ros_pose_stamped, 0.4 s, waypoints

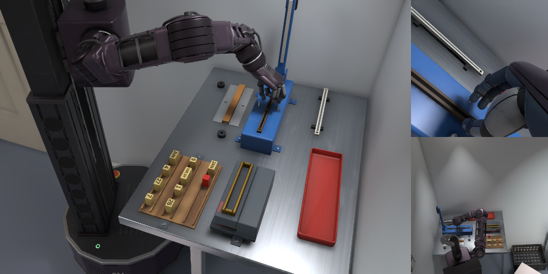R 529 -105 95, 0 0 -100, 94 -33 0, 21, tips 13 23 104, 20 56 105, 5 56 105, -8 34 55, -18 33 50. Base. Camera 350 -996 778, 0 73 -68, 100 1 0
pose: {position: {x: 0.5295, y: -0.1052, z: 0.0953}, orientation: {x: -0.817, y: -0.577, z: 0.002, w: 0.001}}
gripper: {position: 0.0205}
thumb: {thumb_x: 0.0128, thumb_y: 0.0226, thumb_z: 0.1043}
index: {index_x: 0.0201, index_y: 0.0557, index_z: 0.1054}
middle: {middle_x: 0.0050, middle_y: 0.0558, middle_z: 0.1054}
ring: {ring_x: -0.0084, ring_y: 0.0338, ring_z: 0.0554}
little: {little_x: -0.0180, little_y: 0.0327, little_z: 0.0501}
base: {forward: 0.0000, left: 0.0000, turn_left: 0.000}

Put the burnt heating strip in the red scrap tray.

pose: {position: {x: 0.5296, y: -0.1051, z: 0.0738}, orientation: {x: -0.817, y: -0.577, z: 0.001, w: 0.000}}
gripper: {position: 0.0209}
thumb: {thumb_x: 0.0130, thumb_y: 0.0224, thumb_z: 0.1043}
index: {index_x: 0.0202, index_y: 0.0558, index_z: 0.1055}
middle: {middle_x: 0.0050, middle_y: 0.0560, middle_z: 0.1054}
ring: {ring_x: -0.0085, ring_y: 0.0338, ring_z: 0.0555}
little: {little_x: -0.0179, little_y: 0.0329, little_z: 0.0498}
